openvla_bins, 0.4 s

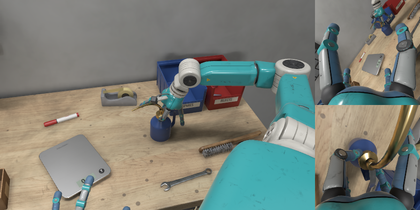R 16 34 995, -39 61 69, 20 -67 71, 33, tips 0 -23 122, 78 0 121, 0 24 123, -82 0 119. L -136 203 569, 19 -58 80, 98 18 -10, 126, tips 0 73 123, 73 0 123, 0 -73 123, -73 0 123. Camera 777, 3 -76 -65

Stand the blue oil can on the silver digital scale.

126 119 119 128 128 128 36 128 128 128 128 128 128 128 128 128 128 128 128 128 128 128 128 128 128 255 128 128 128 128 128 128 128 128 128 128 128 128
